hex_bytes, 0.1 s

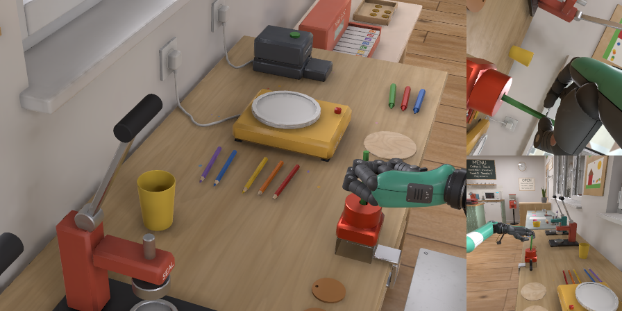R 253 699 1037, -32 16 93, -95 -4 -32, 8, tips 24 38 133, 27 78 136, 9 54 88. Camera 887, 1 55 84, 100 -2 0

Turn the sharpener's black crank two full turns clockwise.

7ED8007FB800800800E698007CD8007F7830800800800800
